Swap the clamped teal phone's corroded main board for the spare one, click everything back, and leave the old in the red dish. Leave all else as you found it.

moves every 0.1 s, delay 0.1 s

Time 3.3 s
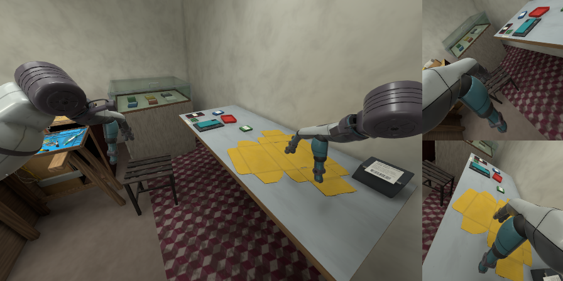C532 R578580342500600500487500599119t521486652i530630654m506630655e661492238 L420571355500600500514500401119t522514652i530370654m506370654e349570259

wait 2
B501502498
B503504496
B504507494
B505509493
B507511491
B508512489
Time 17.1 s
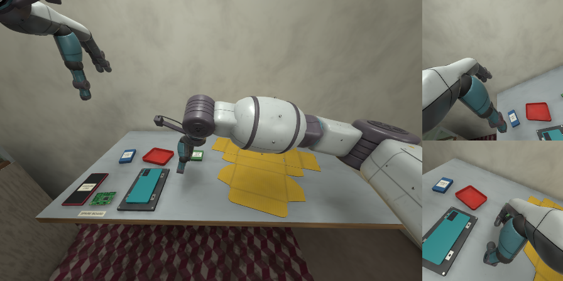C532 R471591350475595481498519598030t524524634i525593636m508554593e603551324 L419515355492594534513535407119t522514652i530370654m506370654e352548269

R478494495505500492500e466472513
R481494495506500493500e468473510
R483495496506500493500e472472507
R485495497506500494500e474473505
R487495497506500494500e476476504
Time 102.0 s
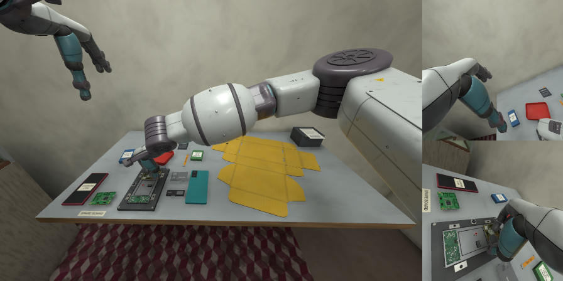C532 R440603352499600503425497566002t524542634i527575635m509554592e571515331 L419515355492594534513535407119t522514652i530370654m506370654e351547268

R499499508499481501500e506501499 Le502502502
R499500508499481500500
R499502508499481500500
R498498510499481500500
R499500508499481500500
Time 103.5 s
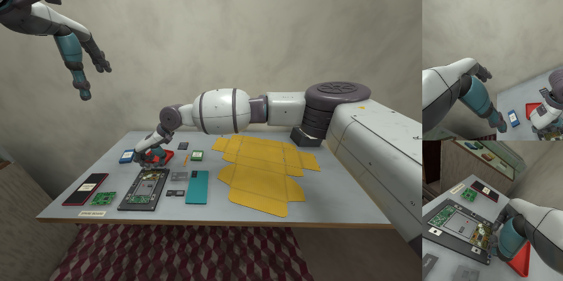C532 R438603362498600499400498505002t524542634i527575635m509554592e573530333 L419515355493594534513535407119t522514652i530370654m506370654e351548269

R500502497t500493500i499507500
R500502495t500490500i499510500
R500502495t500489500i499511500
R500502496t500488500i499511499
R500502496t500491501i499508501
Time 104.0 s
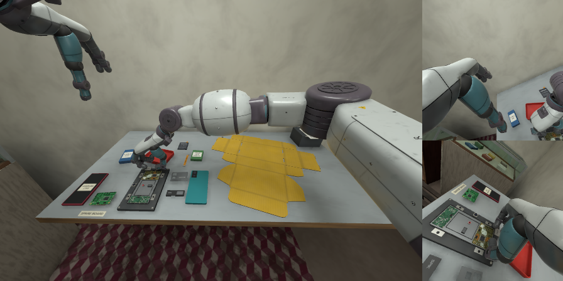C532 R438604360498600499400498505019t524531633i525586635m509554592e573530333 L419515355493594534513535407119t522514652i530370654m506370654e351548269

R499502495i499505501
R499502495
R500503495t500499500
R500503495
R500503496
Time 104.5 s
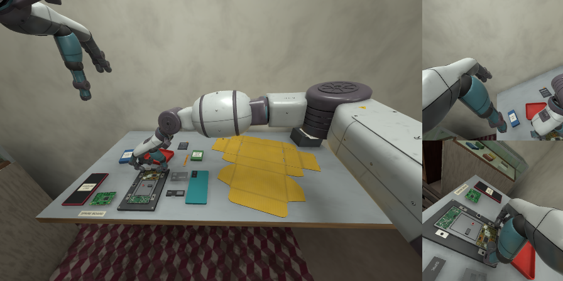C532 R438605357498600499400498505030t524524634i524593636m509554592e574530333 L419515355493594534513535407119t522514652i530370654m506370654e352548269

R500503496e498496500
R500504497
R500505498
R500506499
R500505499
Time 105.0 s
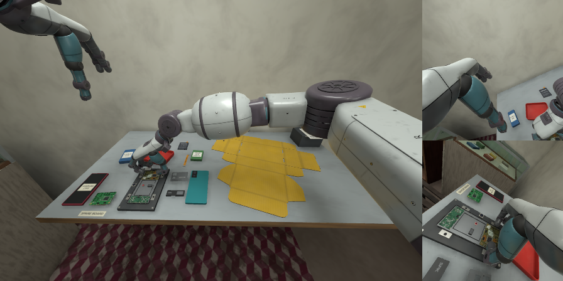C532 R438607356498600499400498505030t524524634i524593636m509554592e574529333 L419515355493594534513535407119t522514652i530370654m506370654e352548269

R500505499
R500505500
hold
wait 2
Rt500503499i500497499
Rt500505499i501495499
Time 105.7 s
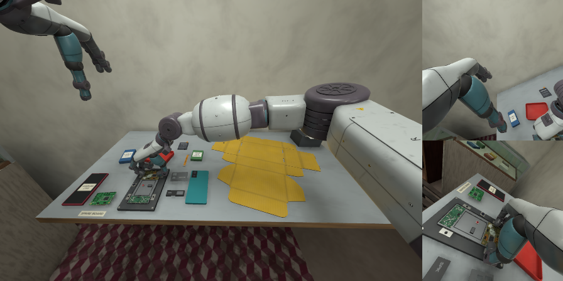C532 R438609356498600499400498505030t524524634i524593636m509554592e573531333 L419515355493594534513535407119t522514652i530370654m506370654e351548269

hold
Rt500500499i500499500
Rt500502499i500497499
Rt500505498i500495498m500500496
Rt500507499i501493498
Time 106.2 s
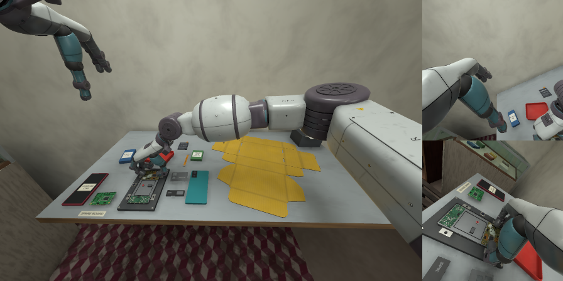C532 R438609356498600499400498505027t524525633i525591635m509554592e573531333 L419515355493594534513535407119t522514652i530370654m506370654e351548269

Rm500500496
Rm500500496
R500499500m500500496
R500498500t501507498m500500496
R500498500m500500496
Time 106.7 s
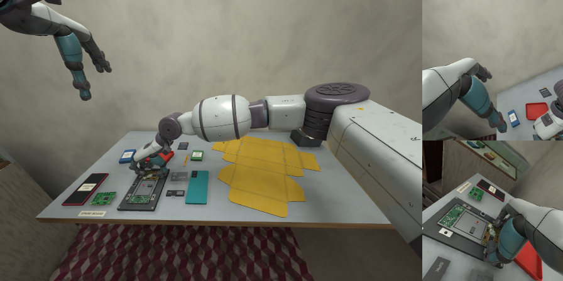C532 R438609356498600499400498505026t524526634i525591635m509554585e573531333 L419515355493594534513535407119t522514652i530370654m506370654e351548269

R500497500
R500497500m500500496
R500496500
R500496500
R500492501501501500500m500501498
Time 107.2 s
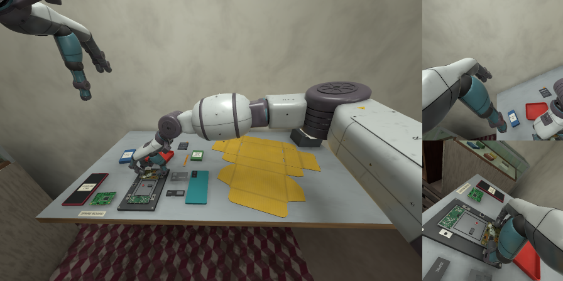C532 R438607356498600499400498505026t524526634i525591635m509554580e574530333 L419515355493594534513535407119t522514652i530370654m506370654e351548269

R499487504501502500500
R498485513500504502500e500491499
R496488526500506503500
R495493538501509504500
R493498545501511505500e493508502
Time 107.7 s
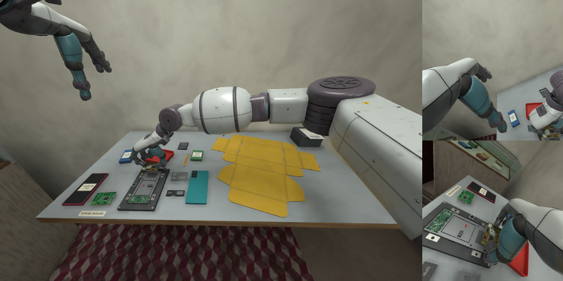C532 R437601363495600500401495512027t524526634i525591635m509555578e573527333 L419515355492594534513535407119t522514652i530370654m506370654e351548269

R493500548501511506500e492508502
R493501547501511506500e490508502
R494503541502510505500e490508502
R495508532502507504500e490509502
R497509521502504502500e494508501
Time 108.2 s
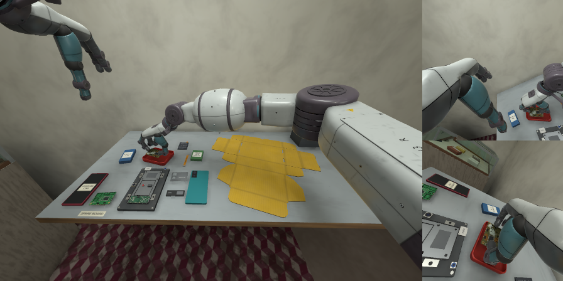C532 R433601386486599503406486530027t524526634i525591635m509555578e569532333 L419515355492594534513535407119t522514652i530370654m506370654e352548269

R499506510501502501500e496504501
hold
hold
hold
R499506499
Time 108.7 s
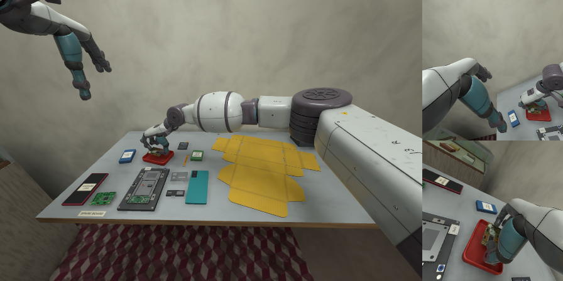C532 R432603390485599504407485532027t524526634i525591635m509555578e567534334 L419515355493594534513535407119t522514652i530370654m506370654e351548269

R499512500
R499515500
R499512501
R499509500
R499506499
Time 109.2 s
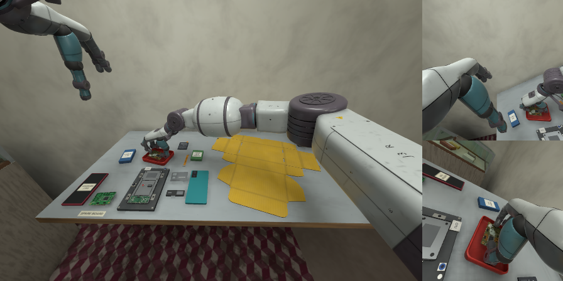C532 R432609390485599504406485532027t524526634i525591635m509555578e566537334 L419515355493594534513535407119t522514652i530370654m506370654e351548269

hold
R500501500
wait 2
Rt500505499i501495499
Rt500502500i500498500
Rt500499500i500501500
hold
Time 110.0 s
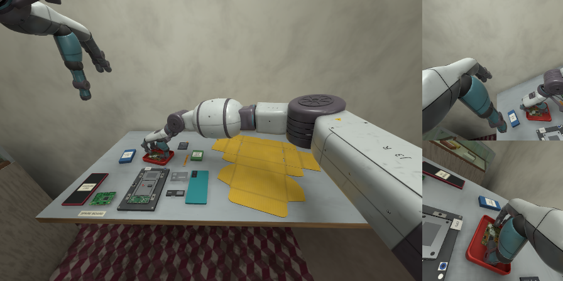C532 R432610390485599504407485532027t524526634i525591636m509555578e566538334 L419515355493594534513535407119t522514652i530370654m506370654e351548269

Rt500498500i500502500
Rt500498500
hold
hold
R500499500
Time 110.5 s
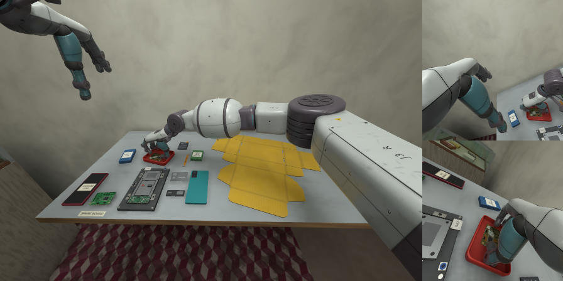C532 R432610390485599504407485532030t524524634i525593636m509555578e566538334 L419515355493594534513535407119t522514652i530370654m506370654e352548269

R500494500t500499501m500499504
R500488499m500500507
R497481494500498499500m500500507e500488499
R493479488500496498500m500500508e497487499
R486483476500494497500m500500507e493485499
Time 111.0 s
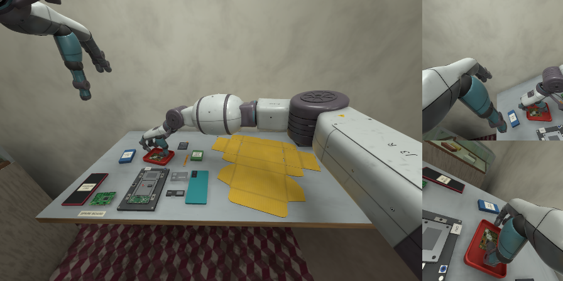C532 R431604388486599504406485530031t524523635i525593636m509555585e566536334 L419515355493594534513535407119t522514652i530370654m506370654e351548269

R480491464499494497500m500499506e488487500
R476498457499493497500e485489500
R475499456499493497500t500500499e482490500
R476500456499493497500e482489499
R476500455499493497500
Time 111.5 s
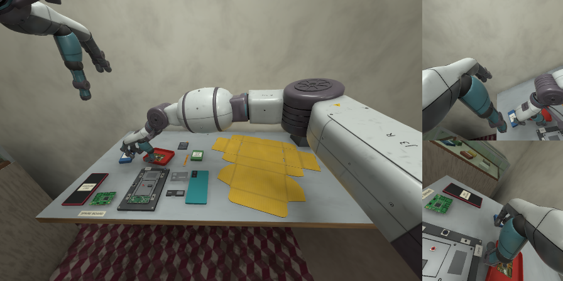C532 R421601369491600502402490519030t524523634i525593636m509554592e560529334 L419515355493594534513535407119t522514652i530370654m506370654e352548269

R476499456500493497500
R475500455499493497500e476494499
R475500456499493497500e475492498
R477501458499493497500e475492497
R480499464500494497500
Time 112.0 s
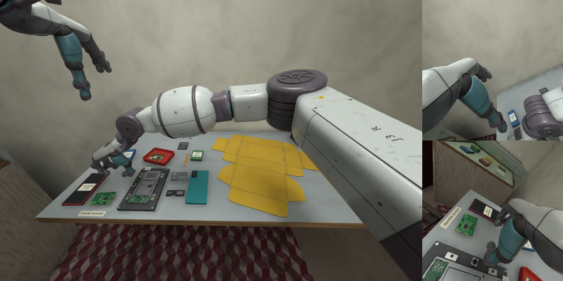C532 R408601346496600500400496507030t524523634i525593636m509554592e548524333 L419515355493594534513535407119t522514652i530370654m506370654e352548269

R485499471500496498500
R492501483
hold
R500500501
hold
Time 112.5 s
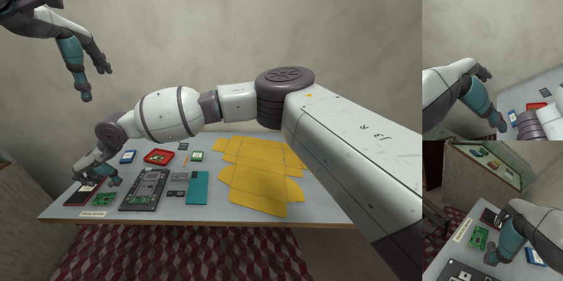C532 R403602336499600500400499502030t524523634i525593636m509554592e541523332 L419516355493594534513535407119t522514652i530370654m506370654e351549268

R500501499
R500506494500499500500
R501512489500498500500
R501516487499497500500
R502517488499497500500e498506501
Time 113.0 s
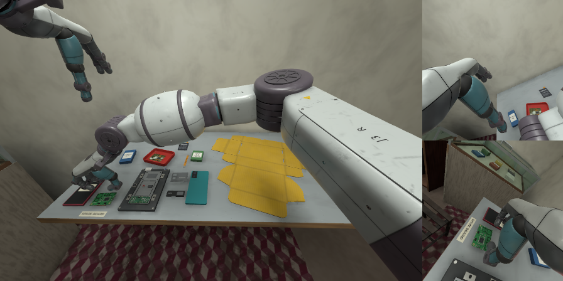C532 R403605333498600500400498500030t524523634i525593636m509554592e541524333 L419516355493594534513535407119t522514652i530370654m506370654e351548268

R501515491500497500500e500506501
R500512495e500507501
R500508499500499500500e501507501
R500506500e500502500
R500503500
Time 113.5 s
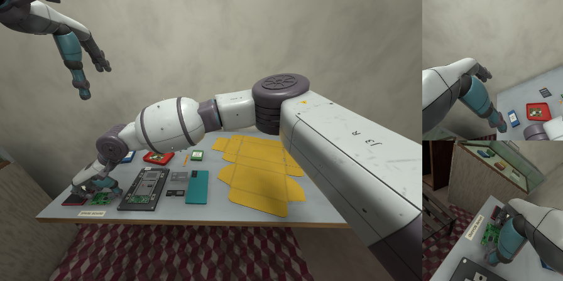C532 R404610330498600499400498497030t524523634i525593636m509554592e540526333 L419514355493594534513535407119t522514652i530370654m506370654e352548269

hold
hold
hold
hold
Rt500502500i500498500
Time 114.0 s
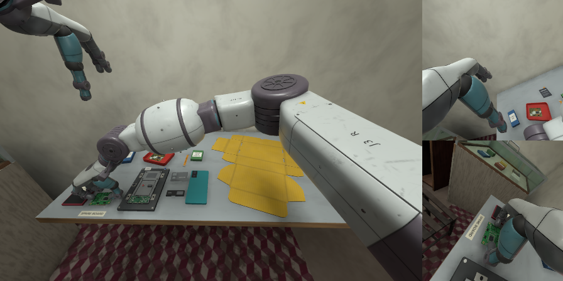C532 R403611330498600499400498497030t524523634i525593636m509554592e540527333 L419515355493594534513535407119t522514652i530370654m506370654e351548269

Rt500505500i500495500
hold
Ri501496500
R500501500t500500499i501498499
Rt500502499i501495498m500500498
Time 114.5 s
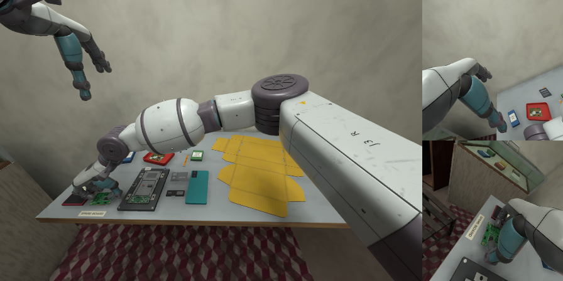C532 R403611330498600499400498497026t524525634i525590636m509554592e540527333 L419515355493594534513535407119t522514652i530370654m506370654e351548269

Rt501505499i501493497m500499496
hold
Rt501507498i501492498m500500496
R500500500m500500496
R500499500m500500496
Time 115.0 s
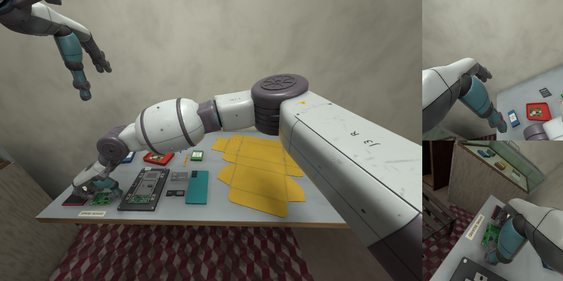C532 R403611330499600499400499497026t524525634i525590636m509553587e540527333 L419515355493594534513535407119t522514652i530370654m506370654e351548269

R500498500m500500496
R500497500
R500497500m500500496
R500497500
R500496500
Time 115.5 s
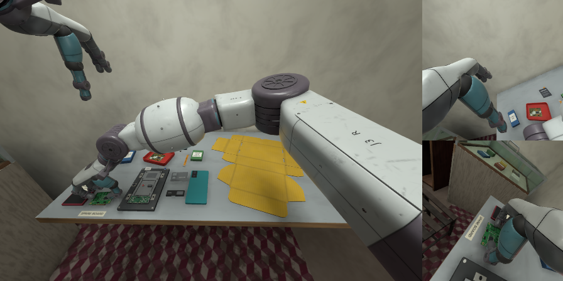C532 R404610330499600499400499497026t524525634i525590636m509553582e540526333 L419515355493594534513535407119t522514652i530370654m506370654e351548269

R501495501m500501498
R505491503
R511488508499501500500
R521490516m500502499
R531495523498502500500e532500502
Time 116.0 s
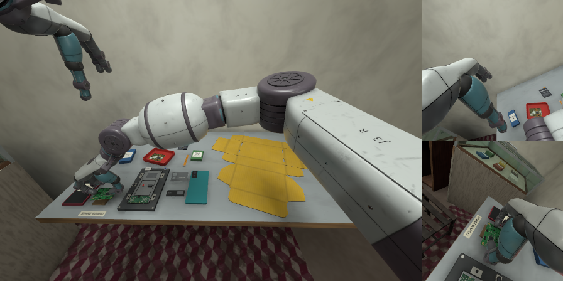C532 R407606332498600499400498497027t524525634i525590636m509554579e543525333 L419515355493594534513535407119t522514652i530370654m506370654e352548269

R538499528498503500500
R540499530498503500500
R540502530498503500500e537511501
R538500529498503500500e535506499
R532500525498503499500
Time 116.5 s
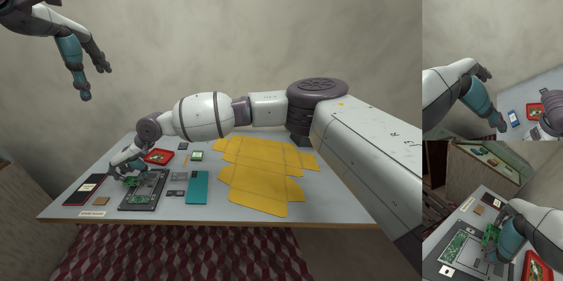C532 R426605346498600496400498502027t525525634i525590636m509556578e561528334 L419515355493594534513535407119t522514652i530370654m506370654e351548268

R525499519
R518502513499501499500
R513503510
R508504507
R505504504
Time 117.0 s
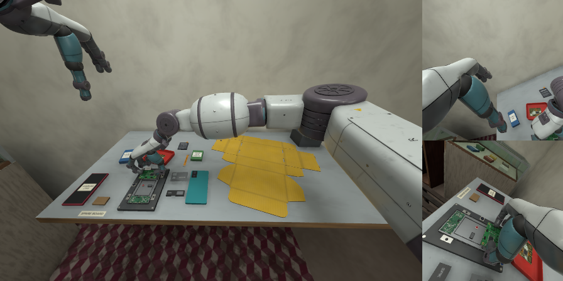C532 R437606355498600494400499505027t525525634i525590636m509556578e572531333 L419515355493594534513535407119t522514652i530370654m506370654e351548269

hold
hold
hold
R499502500500501500500
R499504501
R499504501500501500500e499498500
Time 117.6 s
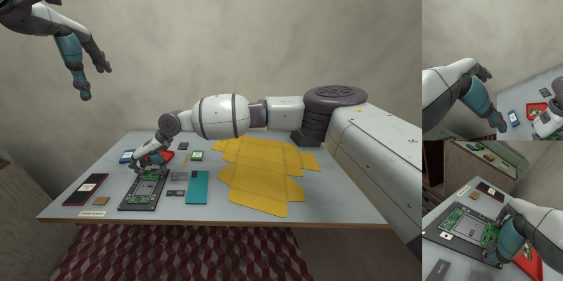C532 R438607355498600494400499506027t525525634i525590636m509556578e573532333 L419515355493594534513535407119t522514652i530370654m506370654e351548269

R500503501e499497500
R500502500
hold
R500501500
hold
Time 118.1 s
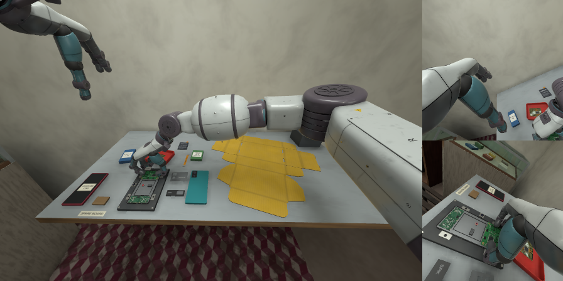C532 R438608355498600494400499506027t524525634i525590636m509556578e573532333 L419515355493594534513535407119t522514652i530370654m506370654e351548269

R500501501
hold
R500500501
hold
R500500501
hold
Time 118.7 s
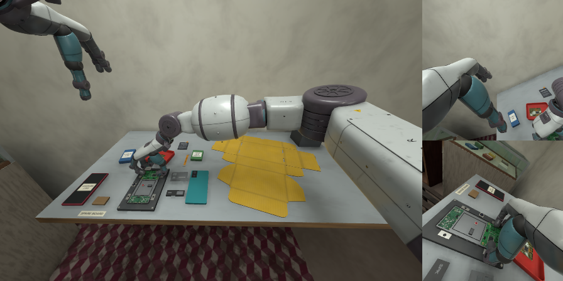C532 R438608356498600494400499506027t525525634i525590636m509556578e573532333 L419515355493594534513535407119t522514652i530370654m506370654e352548269

hold
Rt500503499i500496499
Rt499500500i500499500
Rt500499500i500501500
hold
Rt500498500i500502500
Rt500498501i500503500m500499505
Ri499502500m500498509
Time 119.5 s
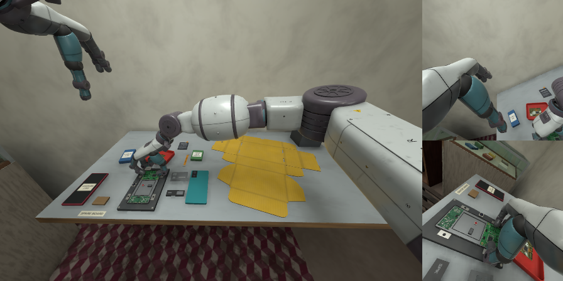C532 R438608356498600494400499506029t525524634i525591636m509556578e573532333 L419515355493594534513535407119t522514652i530370654m506370654e352548269

Rm500498509
R500497499500501500500m500500507
R500493498500503500500t500501499m500500505
R501491498501508500500
R502492498501513500500m499500503
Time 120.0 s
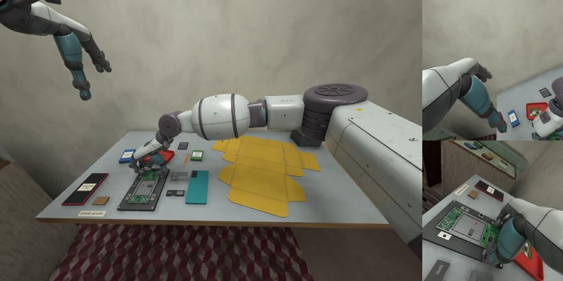C532 R438607356498600494400499508030t525523635i524593636m509554590e573531333 L419515355493594534513535407119t522514652i530370654m506370654e352548269

R502494496501517500500e500466495
R502495496501519500500e496463494
R502495495501519500500m500500501e496463493
R503497495501518500500
R503497494501518500500
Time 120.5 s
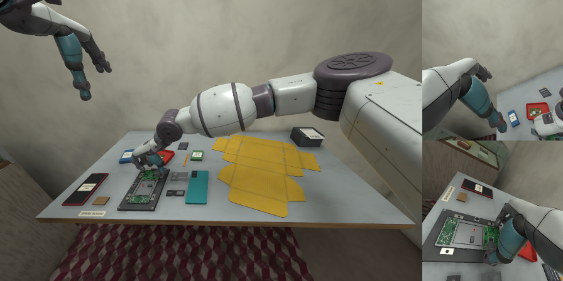C532 R439604354497600496407499537030t525523634i524593636m508554592e573515330 L419515355493594534513535407119t522514652i530370654m506370654e352548269

R503499494501518499500
R502498494501519499500e494490498
R502499494501519500500e494493499
R503499494501519500500e492494499
R503499494501518500500
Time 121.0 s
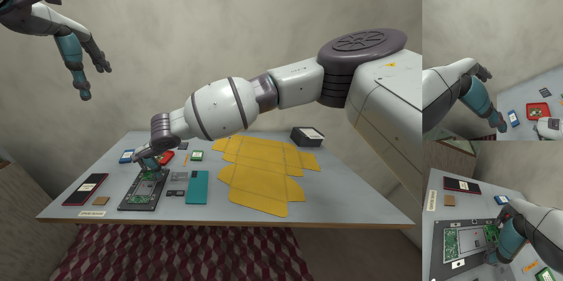C532 R440604351497600499424498565030t524524634i524593636m508554593e571508329 L419515355493594534513535407119t522514652i530370654m506370654e351548269

R503500494501518499500
R502499495502519499500
R502500494502519499500e484495500
R503501493501518500500e484496500
R503501493501518499500e483495500
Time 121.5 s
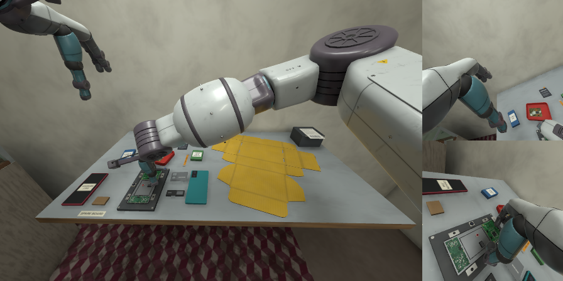C532 R442603349497600502450496586030t524524634i524593636m508554593e565506329 L419515355493594534513535407119t522514652i530370654m506370654e351548269

R503500494501518499500e480497500
R503501494501519499500e479498500
R502501494501519499500e479498500
R502501494501518499500e477497499
R502500494501518499500
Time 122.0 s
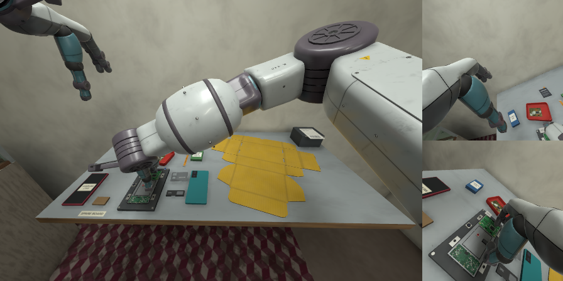C532 R443603346498600505481495598030t524524634i524593636m508554593e557505329 L419515355492594534513535407119t522514652i530370654m506370654e351548269

R504500493501517499500
R505501490500514499500
R504501491500510499500
R502500495
hold
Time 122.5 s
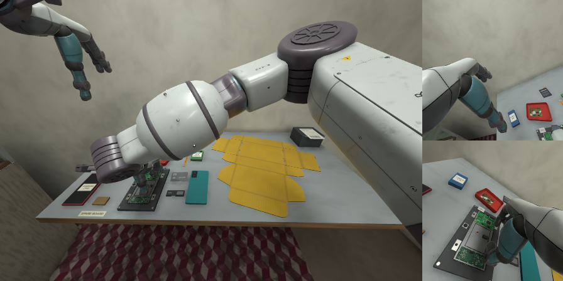C532 R445603342500600506508494599030t524524634i524593636m508554593e549506329 L419515355492594534513535407119t522514652i530370654m506370654e351548269

hold
hold
R499502501t500503499i501497499
R497503501t500507499i501493499
R496504500t500510499i501490499
R496503500t500511500i501489500e494499499
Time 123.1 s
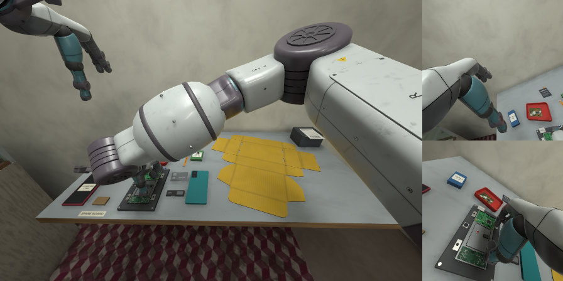C532 R445604342501600506509494599023t524528633i525588635m508554593e547506329 L419515355493594534513535407119t522514652i530370654m506370654e351548269

R496503500t499509500i501489500
R496503500t500506500i501495500
R497503500500501500500t500504500i501495500
R497504501i500499500
R497504501t500495499i500497499m500500499
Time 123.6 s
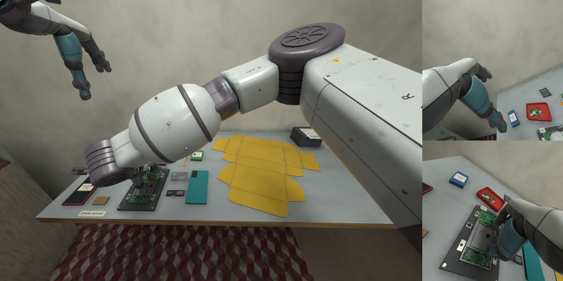C532 R443605342501600506509494599006t524539633i527577635m508554593e545506329 L419515355493594534513535407119t522514652i530370654m506370654e351548269

R498504500500501500500t500496500i500499500m500501500
R499504500t500501500m500501500
R499505500m500500501
R499505500t500504500
R499505500t500501500i500498500
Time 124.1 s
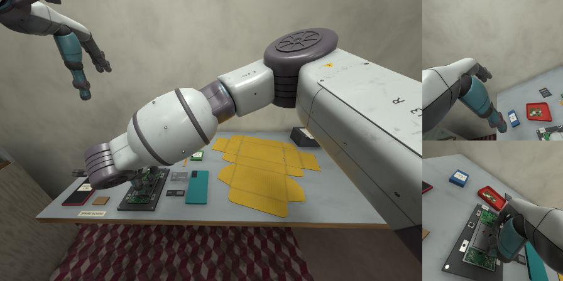C532 R442608342501600506511494599006t524539633i527575635m508555593e543508329 L419515355493594534513535407119t522514652i530370654m506370654e351548269

R499505500t500502499i500496499m500500497
R500505500t500502500i500499500m500500499
Rt500502499i500499499
Rt500501501i500502501m500500502
Rm500500501
hold
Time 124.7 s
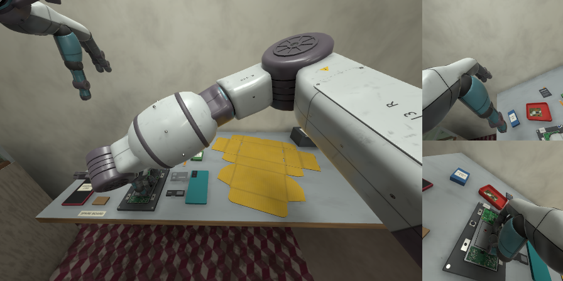C532 R442610342501600506510494599002t524542633i527574635m508554593e543510330 L419515355493594534513535407119t522514652i530370654m506370654e351548269

Rt500501500i500498500
R500501500t500504500i501495500
Rt500505500
Ri501495500
Rt500503500i500495500
Rt500499499i500499499
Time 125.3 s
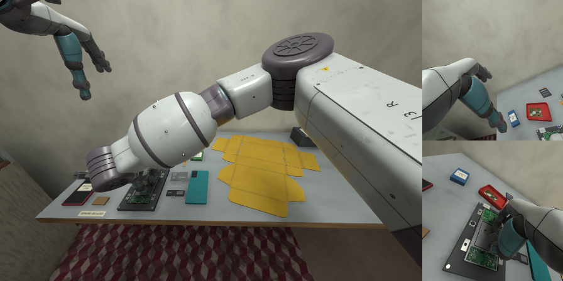C532 R442609342501600506510494599000t524546633i528570636m508554593e543510330 L419515355493594534513535407119t522514652i530370654m506370654e351548269

Rt500502498i500497498m500500497
Rm500499496
Rt500504499
R500499500m500500496
R500497500m500500496
